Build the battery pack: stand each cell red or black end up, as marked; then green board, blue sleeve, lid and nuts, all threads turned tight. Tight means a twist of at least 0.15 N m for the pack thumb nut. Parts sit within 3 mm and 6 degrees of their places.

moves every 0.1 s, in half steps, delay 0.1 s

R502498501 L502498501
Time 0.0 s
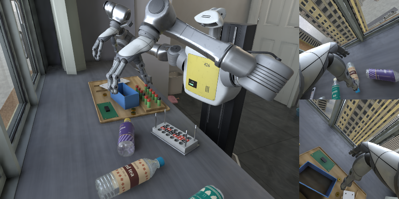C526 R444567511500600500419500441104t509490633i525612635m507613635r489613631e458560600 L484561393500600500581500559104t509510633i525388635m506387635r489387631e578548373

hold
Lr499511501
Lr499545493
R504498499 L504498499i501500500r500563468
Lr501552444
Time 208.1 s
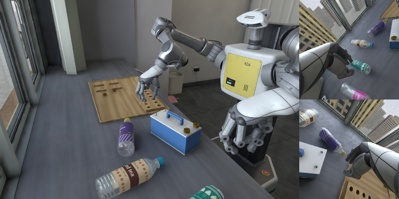C526 R497602456499600500407499464028t515528634i526573635m507573636r489543571e518536552 L552575334500600500600500498023t515469634i526430635m507429636r489457571e649552372

R427512579500480500500e487524589
R427512579498480500500e492524584
R427514579498480500500e497524579
R427512579500478500500
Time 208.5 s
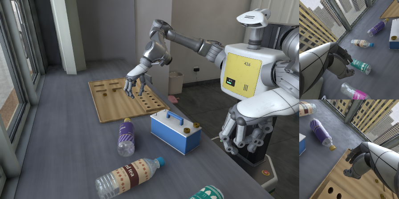C526 R481605472500600500413499450028t515528634i526573635m507573636r489543571e515540572 L552575334500600500600500498023t515469634i526430635m507429636r489457571e649552372

R427512579500478500500
R427514579500480500500
R427514581500480500500
R427512581500480500500e508510542
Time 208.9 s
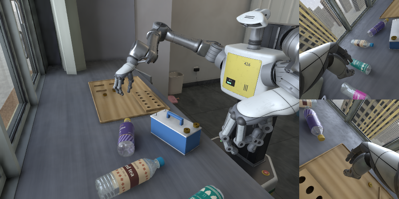C526 R465609489500600500422500437028t515528634i526573635m507573636r489543571e515545588 L552575334500600500600500498023t515469634i526430635m507429636r489457571e649552372

R427512579500480500500
R428510577500478500500
R429514580500478500500
R427514579500478502500
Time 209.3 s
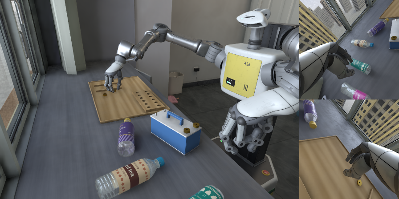C526 R449612506501600500433500425028t515528634i526573635m507573636r489543571e517547596 L552575334500600500600500498023t515469634i526430635m507429636r489457571e649552372

R429514580500480502500
R435518571500482500500
R446526559500484500500e485534481
R466532536502488502500
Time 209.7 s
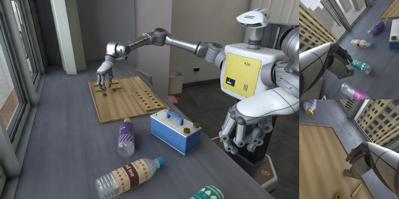C526 R434616521501600499445500417028t515528634i526573635m507573636r489543571e516555598 L552575334500600500600500498023t515469634i526430635m507429636r489457571e649552372

R488532518
R499520504
R502508500500500500500
hold
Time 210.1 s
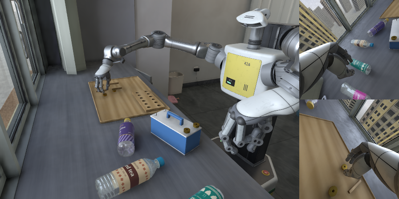C526 R431621525500600500448500415028t515528634i526573635m507573636r489543571e514559597 L552575334500600500600500498023t515469634i526430635m507429636r489457571e649552372

hold
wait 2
R502512500
R502526500
R502530498
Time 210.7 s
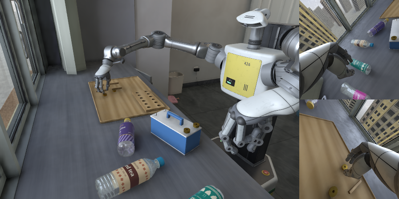C526 R431622525500600500448500415028t515528634i526573635m507573636r489543571e514559597 L552575334500600500600500498023t515469634i526430635m507429636r489457571e649552372

R500524498502500502500
R502512500
hold
R502498502
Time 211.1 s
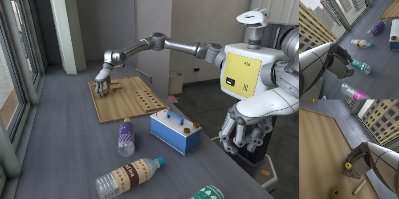C526 R431628524500600500448500415028t515528634i526573635m507573636r489543571e514562596 L552575334500600500600500498023t515469634i526430635m507429636r489457571e649552372

hold
Rt500502500i500498500m500498500
R502498500t501505500i500495500m500495500
Rt501505500m500494500
Rt501505500i500495500m500494500
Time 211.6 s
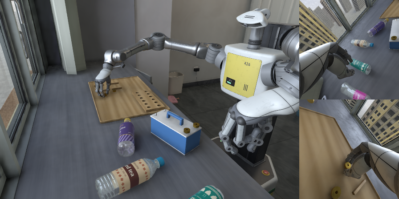C526 R431628524500600500448500415024t515530634i526571635m507571636r489543571e514562596 L552575334500600500600500498023t515469634i526430635m507429636r489457571e649552372

Rt501504500i500495500m500494500
Rt500500499i500495500m500499500
Rt500504499i499499500m500498499
Rt501511497i499497499m500496498r500500498
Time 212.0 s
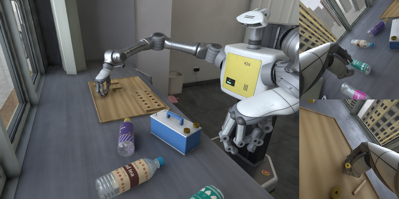C526 R431628524500600500448500415018t515532635i526566636m507566636r489543571e514562596 L552575334500600500600500498023t515469634i526430635m507429636r489457571e649552372

Rt502516496i498495498m499493497r500500497
Rt501512497i499495498m500494498r500500497
R502496500t501511497i499494498r500500497
R504478499t501511497r500500497
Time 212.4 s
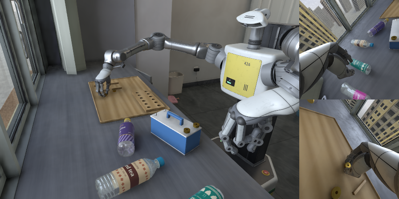C526 R431628524500600500448500415015t516534634i526566636m507566636r489543568e514562596 L552575334500600500600500498023t515469634i526430635m507429636r489457571e649552372

R510462492500496500500t501511497r500500497
R529460469500484500500t501511497m499494497r500501497
R546470444500472500500t501511497r500501497e494492476
R556476432500464500500t501512497r500501497e490494467
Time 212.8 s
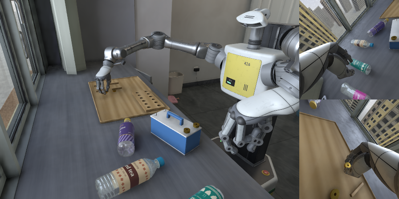C526 R433622521499600500452500412016t516534634i526566636m507566636r489544565e514560596 L552575334500600500600500498023t515469634i526430635m507429636r489457571e649552372

R559478426500462500500t501513497r500501497e491500466
R561480427500464498500t501514496i499493498m500493498e489502461
R561480428498464498500t501515495m500493497r500501499e488502457
R561480428498462498500t501516495i498492497m500492497r500501499e489504453
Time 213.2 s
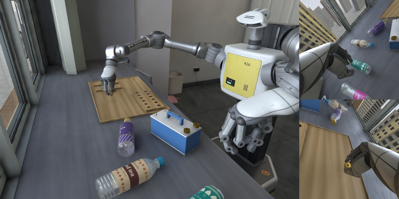C526 R445618506499600501477500403015t516534634i526566636m506566635r489545561e513558591 L552575334500600500600500498023t515469634i526430635m507429636r489457571e649552372

R559480428500462500500t501515495e488508449
R559480426500464500500t501515495e489502443
R559480426500464498500t501515495
R559480428498464498500t501515495
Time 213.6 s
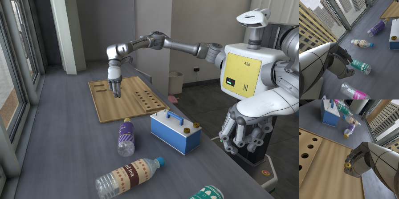C526 R458614490499600500504500400015t516535634i526566635m507566636r489546560e511558582 L552575334500600500600500498023t515469634i526430635m507429636r489457571e649552372

R559480428498464500500t500515495
R559480428500464500500t500515496e496504426
R561480428500462500500t500515496e499500420
R561480428500462498500t500515496e504504417
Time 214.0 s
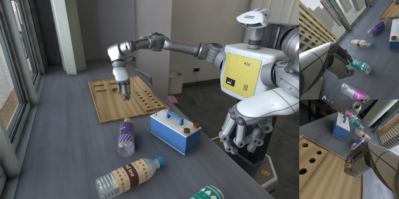C526 R470610474500600500531500405015t516535634i526566635m507565636r489546560e509558569 L552575334500600500600500498023t515469634i526430635m507429636r489457571e649552372

R559480428500464498500t500516495e507506412
R559480428500464500500t500516495e512504409
R559480430498464500500t500516495e516502407
R559478430498464500500t500516495e523498403
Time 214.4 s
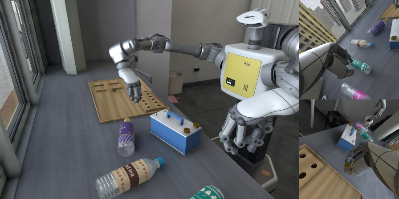C526 R483606458500600501556500417015t516534634i526566635m507565636r489546560e511558552 L552575334500600500600500498023t515469634i526430635m507429636r489457571e649552372

R561480430500464500500t500516495
R561480428500464500500t500516495
R559480428500464500500t500516495
R556482434500466500500t500516495
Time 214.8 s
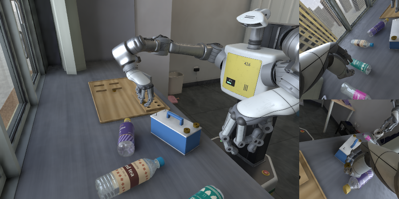C526 R495602442500600500576500435015t516534634i526566635m507565636r489546560e516558531 L552575334500600500600500498023t515469634i526430635m507429636r489457571e649552372

R552486441500468500500t500516495
R536500462500478500500t499516495
R522514484500490500500t499516495
R508512500500496502500t499516495
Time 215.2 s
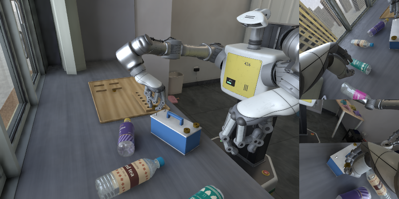C526 R506600429501600500589499454015t516534634i526566635m507565636r489546560e530557508 L552575334500600500600500498023t515469634i526430635m507429636r489457571e649552372

Rt499516495
Rt499516495
Rt499516495
Rt499516495
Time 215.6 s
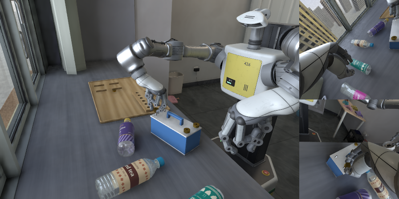C526 R506602428500600500590500456015t516534634i526566635m507565636r489546560e531558507 L552575334500600500600500498023t515469634i526430635m507429636r489457571e649552372

Rt499516495
R504500509t499516495
Rt499516495
R504498509t499516495
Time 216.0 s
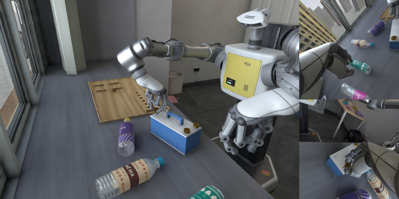C526 R506602428500600500590500456015t516534634i526566635m507565636r489546560e530558507 L552575334500600500600500498023t515469634i526430635m507429636r489457571e649552372

Rt499516495
Rt498516495
Rt498516495
R503500505t498516495
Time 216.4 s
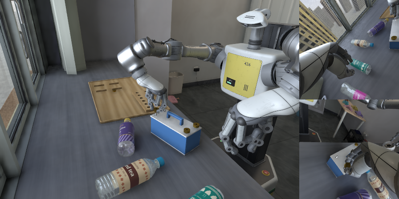C526 R506602429500600500590500456015t516534634i526566635m507565636r489546560e529558508 L552575334500600500600500498023t515469634i526430635m507429636r489457571e649552372

R503506505t498516495
R503508507t498516495
R501506506t498516495
R503504507t498516495
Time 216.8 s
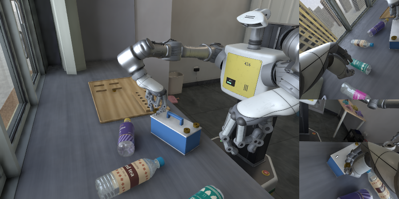C526 R506603429500600500590500456015t516534634i526566635m507565636r489546560e529559509 L552575334500600500600500498023t515469634i526430635m507429636r489457571e649552372

R505506505t498516495
Rt498516495
R503504505t498515495
Rt498516495m500493497
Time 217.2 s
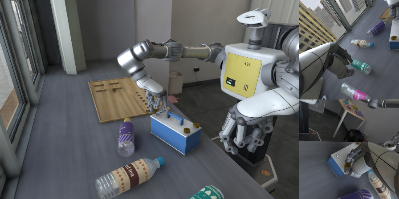C526 R506604429500600500590500456015t516534634i526566635m507565635r489546560e529560509 L552575334500600500600500498023t515469634i526430635m507429636r489457571e649552372

Rt498516495
Rt497515495
Rt497515495
R503504507t497515495i499492498e508498491
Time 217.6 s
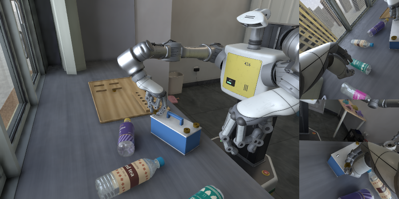C526 R506605429500600500590500456015t516535634i526566635m507565635r489546560e529560509 L552575334500600500600500498023t515469634i526430635m507429636r489457571e649552372

R501506504500514500500t497515495e488494518
R501502504500544502500t497515495
R503498507500566502500t497515495e444482599
R502498509498582500500t497515495
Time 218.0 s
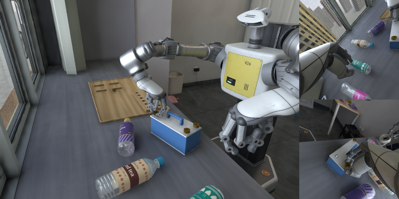C526 R506606429499600501579501438015t516535634i526566636m507566636r489546560e524558516 L552575334500600500600500498023t515469634i526430635m507429636r489457571e649551372

R503498505498596500500t497514495e472442599
R503498505498600500500t497514496
R503496505498596500500t497515495e518402542
R503498505498592500500t497515495i498492497
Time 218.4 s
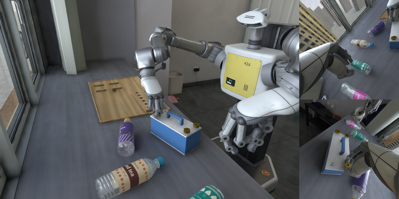C526 R506606429500600502522501402015t516535634i526566636m507566635r489546560e518546536 L552575334500600500600500498023t515469634i526430635m507429636r489457571e649552372

R505498503498586502500t497515495e570378477
R505498503498582502500t497515495
R503496505500582502500t497515495
R503498505500584502500t497515495e563454447
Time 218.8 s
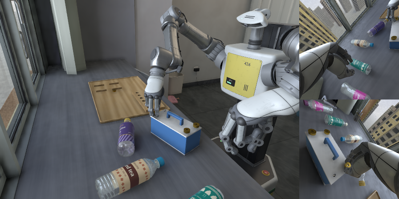C526 R506606429501600501460501408015t516535634i526566635m507566635r489546560e531522534 L552575334500600500600500498023t515469634i526430635m507429636r489457571e649552372

R503498505500588502500t496514496e540486453
R501498504500596502500t496514496
R502496502500602502500t496514496i498491497e559500416
R502498502502606502500t496514495
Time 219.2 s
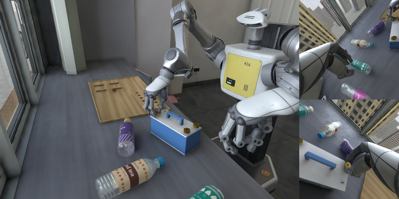C526 R506606429501600500412501453015t516535634i526566635m507565635r489546560e542514523 L552575334500600500600500498023t515469634i526430635m507429636r489457571e649552372

R502498502502606502500t496515495e560534404
R502498502502604500500t496515495e534560413
R502496502502604500500t496516495e503590423
R500496502502604500500t496515495
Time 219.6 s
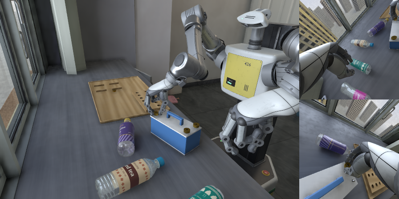C526 R506606429501600499404501528015t516534634i526566635m507565635r489546560e553520506 L552575334500600500600500498023t515469634i526430635m507429636r489457571e649552372

R502498502502592500500t496516495e508610428
R504498503502554500500t497517495i499494498m500495498
Rt496516495m500494497
Rt496516495i498493498
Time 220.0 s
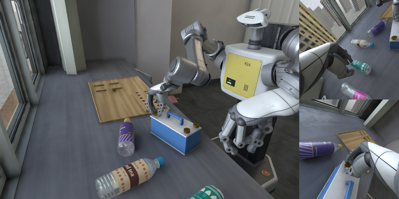C526 R507606429501600500431500573015t516534634i526565635m507565635r489546560e554537494 L552575334500600500600500498023t515469634i526430635m507429636r489457571e649552372

Rt496516495
Rt497510497i499495498m500496498
R501496504t499502500i500499500m500499500
Rt500499500i501500500m500501500
Ri500501500
Rt500500499m500501500
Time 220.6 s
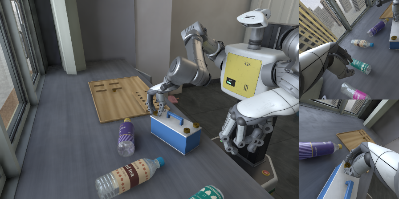C526 R507606429501600500431500572018t516533634i527566635m507566635r489546560e554538493 L552575334500600500600500498023t515469634i526430635m507429636r489457571e649552372

Rt500499500i500501500m500501500
Rt499497500i500504500m500504500
Rt499495500i499506500m500507500r500499504
Rt499497500m500505500r500497507
Ri499502500r500498508
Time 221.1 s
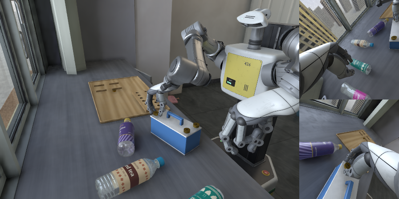C526 R507606429501600500431500572027t515528634i526572635m507572635r489545562e554538493 L552575334500600500600500498023t515469634i526430635m507429636r489457571e649552372

Rr500499506
R501496504r500500504
R501488504
R501470504
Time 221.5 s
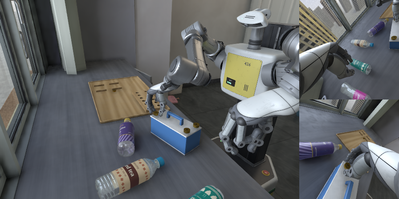C526 R506606429501600500431500572029t515528634i526573635m507573635r489543570e554537493 L552575334500600500600500498023t515469634i526430635m507429636r489457571e649552372

R495458513500496500500r500500501
R480462539500486500500
R464476566500474500500
R457496585500466500500
